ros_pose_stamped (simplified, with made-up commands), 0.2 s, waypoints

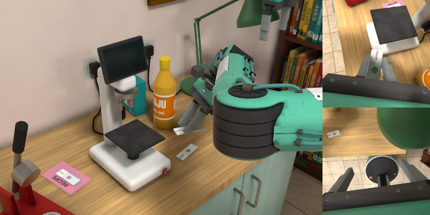R 577 -6 347, 0 0 -100, 0 -100 0, 110. L 636 317 154, 31 52 -80, 87 -50 1, 27. Camera 179 938 681, 56 -64 -52, -75 -66 1
right_pose: {position: {x: 0.5775, y: -0.0064, z: 0.3475}, orientation: {x: 1.000, y: 0.000, z: -0.001, w: 0.001}}
right_gripper: {position: 0.1100}
left_pose: {position: {x: 0.6363, y: 0.3171, z: 0.1535}, orientation: {x: -0.819, y: -0.476, z: -0.278, w: 0.157}}
left_gripper: {position: 0.0274}

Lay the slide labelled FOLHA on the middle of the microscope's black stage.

right_pose: {position: {x: 0.5774, y: -0.0066, z: 0.3475}, orientation: {x: 1.000, y: 0.000, z: -0.001, w: 0.000}}
left_pose: {position: {x: 0.6412, y: 0.3268, z: 0.1643}, orientation: {x: -0.855, y: -0.411, z: -0.289, w: 0.134}}
left_gripper: {position: 0.0234}
